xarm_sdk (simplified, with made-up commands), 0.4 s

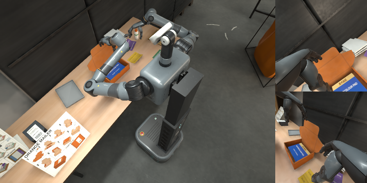R 526 -260 1154, -13 36 -92, 87 49 7, 72, tips 17 3 123, 28 91 125, 6 91 124, -16 88 121. L 548 3 1226, 18 0 -98, -98 -3 -18, 92, tips 17 7 123, 29 -101 125, 6 -102 125, -18 -102 121. Base. Camera -306 580 2237, 37 -36 -86, -74 -67 -4
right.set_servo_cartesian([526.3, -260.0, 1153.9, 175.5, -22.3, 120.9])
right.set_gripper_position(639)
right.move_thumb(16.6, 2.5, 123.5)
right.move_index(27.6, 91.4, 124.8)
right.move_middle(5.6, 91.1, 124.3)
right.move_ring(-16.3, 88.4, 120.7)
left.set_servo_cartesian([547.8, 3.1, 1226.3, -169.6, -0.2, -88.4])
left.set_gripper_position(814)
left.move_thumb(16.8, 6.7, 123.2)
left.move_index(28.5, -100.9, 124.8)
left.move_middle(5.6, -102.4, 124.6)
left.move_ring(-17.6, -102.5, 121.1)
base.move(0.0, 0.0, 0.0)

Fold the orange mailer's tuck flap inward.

right.set_servo_cartesian([582.0, -236.6, 1142.6, 177.1, -33.6, 107.2])
right.set_gripper_position(498)
right.move_thumb(16.6, 9.1, 123.6)
right.move_index(26.4, 79.6, 124.8)
right.move_middle(5.6, 83.4, 124.5)
right.move_ring(-16.0, 80.1, 120.7)
left.set_servo_cartesian([598.4, 20.4, 1237.6, -166.4, -0.1, -88.8])
left.set_gripper_position(519)
left.move_thumb(16.9, -11.1, 123.7)
left.move_index(26.9, -82.5, 124.6)
left.move_middle(5.6, -84.7, 124.5)
left.move_ring(-16.1, -84.8, 121.1)
